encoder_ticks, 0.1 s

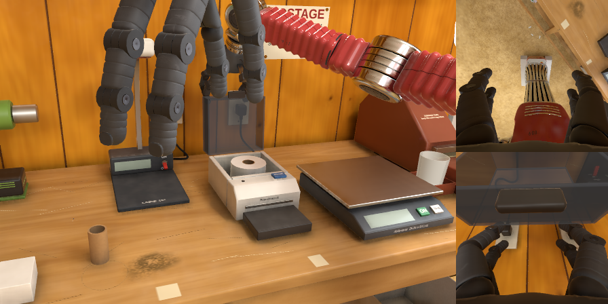R joints 94 42 -60 40 -132 83 127, 724 -605 1005, 35 -35 -87, 70 71 0, 88, tips 19 -52 147, 18 52 147, -18 52 147, -18 -52 147. L joints 131 26 -88 96 -56 103 -15, 428 70 1166, 0 0 -100, 0 -100 0, 126, tips 18 74 147, 18 -74 147, -18 -74 147, -18 74 147. Torso joints 357. Camera 282 330 1243, 39 -85 -36, -90 -43 3
3121,2527,1364,2499,549,2990,3492,88,19,-52,147,18,52,147,-18,52,147,-18,-52,147,3541,2339,1045,3139,1409,3216,1875,126,18,74,147,18,-74,147,-18,-74,147,-18,74,147,357

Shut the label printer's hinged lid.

3120,2527,1364,2499,549,2989,3492,88,19,-52,147,18,52,147,-18,52,147,-18,-52,147,3541,2339,1045,3139,1409,3216,1875,126,18,74,147,18,-74,147,-18,-74,147,-18,74,147,357
